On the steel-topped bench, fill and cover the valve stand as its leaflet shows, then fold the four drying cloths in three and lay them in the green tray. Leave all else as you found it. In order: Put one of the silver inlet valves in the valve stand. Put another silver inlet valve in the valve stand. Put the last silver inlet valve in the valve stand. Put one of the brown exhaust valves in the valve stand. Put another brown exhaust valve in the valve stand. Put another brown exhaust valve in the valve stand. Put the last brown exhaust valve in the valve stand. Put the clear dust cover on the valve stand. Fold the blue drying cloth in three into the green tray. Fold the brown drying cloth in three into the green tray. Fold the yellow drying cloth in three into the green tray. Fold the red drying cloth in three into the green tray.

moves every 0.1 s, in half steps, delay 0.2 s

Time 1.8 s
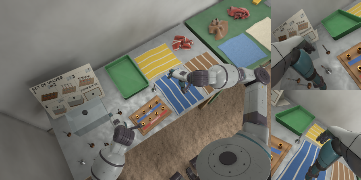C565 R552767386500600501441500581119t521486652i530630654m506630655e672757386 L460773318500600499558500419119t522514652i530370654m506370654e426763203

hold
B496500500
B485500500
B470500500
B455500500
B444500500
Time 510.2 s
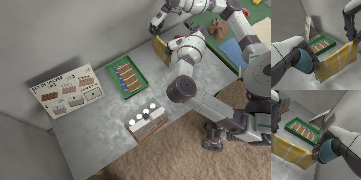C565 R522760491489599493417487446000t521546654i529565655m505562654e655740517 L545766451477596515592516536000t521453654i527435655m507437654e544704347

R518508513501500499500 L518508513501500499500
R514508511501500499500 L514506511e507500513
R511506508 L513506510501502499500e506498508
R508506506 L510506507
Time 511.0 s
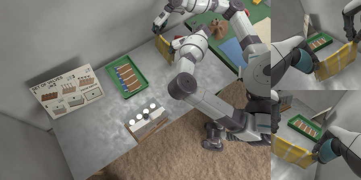C565 R527763494491599494416490446000t521546654i529565655m505562654e660740518 L551769455479596517592514536000t521453654i527435655m507437654e546706351

hold
hold
hold
hold
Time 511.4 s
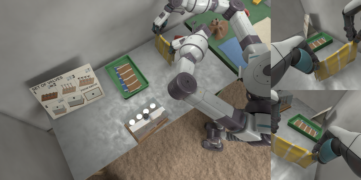C565 R527763494491599494416490446000t521546654i529565655m505562654e660740518 L551769455479596517592514536000t521453654i527435655m507437654e546706351

hold
hold
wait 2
R494504497 L494504497499500499500
R490510493e493498499 L490508493
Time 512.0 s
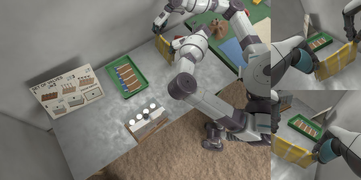C565 R527763494491599494416490446000t521546654i529565655m505562654e660740518 L551769455479596517592514536000t521453654i527435655m507437654e546706351

R484516490e490496499 L484514490497500497500
R479518487 L480518486496500499500
R473524482 L473524482494500497500
R467526479 L467524479494500497500
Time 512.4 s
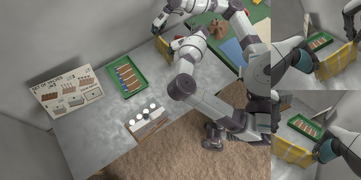C565 R524765493491599494416490446000t521546654i529565655m505562654e658740518 L548772453480597515592513536000t521453654i527435655m507437654e544707350

R463526477 L463526477494498497500
R462524476 L463524475494498497500
R463526475 L465524476493500499500
R466528477 L463526477493500499500
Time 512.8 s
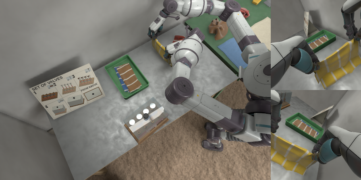C565 R517770488492599494416490446000t521546654i529565655m505562654e651742516 L541777448482598511592513536000t521453654i527435655m507437654e541710346

R469532477 L466530480494498497500e486524483
R469534480 L469532480496498496500e483532480
R469536480 L470534482496500496500e487524484
R470534479e476506493 L469534480494500497500e496502484
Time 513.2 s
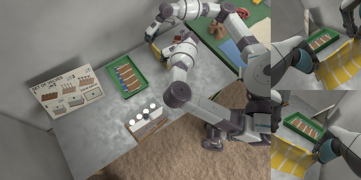C565 R511777484492599494416490446000t521546654i529565655m505562654e645744515 L535783444484598507592513536000t521453654i527435655m507437654e538714342

R473536479e476506493 L470534482494500497500e497498489
R472536480e476508493 L473534482494498497500e491506489
R473540482500500500500e475512492 L473536482496498496500e493516487
R475542483 L472538483496500496500
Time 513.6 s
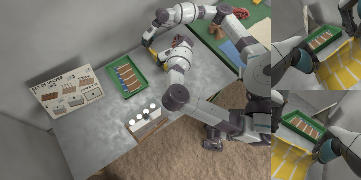C565 R505784479492599494416490446000t521546654i529565655m505562654e640746513 L529790440486599503592512536000t521453654i527435655m507437654e537715339

R475542483501500499500 L472536483497500497500
R476542484 L475538483497500497500
R476540482 L476536484497500497500
R477542483501500499500 L477536486496500496500
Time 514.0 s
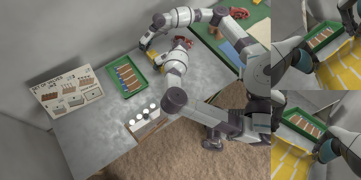C565 R499792476493600495416491446000t521546654i529565655m505562654e634748512 L523797436489599500593510536000t521453654i527435655m507437654e535720336

R480540486 L480534489
R483534489 L483528489497498497500e497510497
R489528492 L487524490
R490522493501500499500e486500494 L490518493497500497500
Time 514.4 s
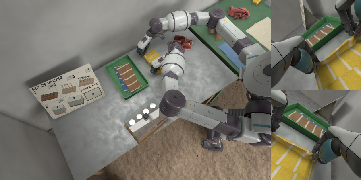C565 R495800473494600495416492446000t521546654i529565655m505562654e630752510 L519804434491600498593509536000t521453654i527435655m507437654e534724335

R494518494 L493516496
R493512496 L493510496
R499510499 L497506497
hold
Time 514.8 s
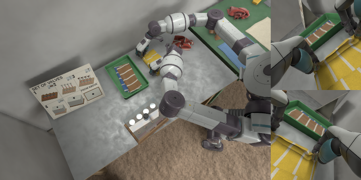C565 R494804472494600496416493446000t521546654i529565655m505562654e628752509 L518807432493600496593508536000t521453654i527435655m507437654e534725334

hold
hold
hold
Rt503528489i499481492m501494496 Lt504472489i502518492m500506497
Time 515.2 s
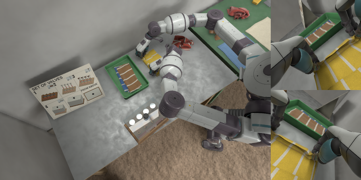C565 R494804472494600496416493446000t521546654i529565655m505562654e628752509 L518808432492600496593508536000t521453654i527435655m507437654e533725334

Rt501513495i500496498m501504499 Lt502489495i502503497m499495499
Rt501495499i501512501m500517501 Lt501508499i502487500m499483500
Rt501488500i503516500m500514500 Lt500516500i500482500m500485500
Rt500484500i502515499m500517500 Lt500520501i501481500m500482501
Rt500489501m500508500 Lt500512501i500489500m500491501
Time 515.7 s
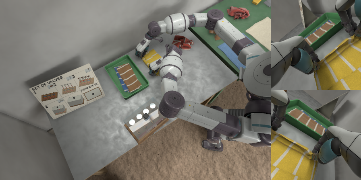C565 R494804472494600496416493446003t522547652i529570655m506571654e628752509 L518808432492600496593508536004t522453652i529430654m506427653e533725334

Rt500496500i500503499 Li500496500m500495501
hold
Rt500501500m500499500 Lt500499500i500501500
Lm500501500
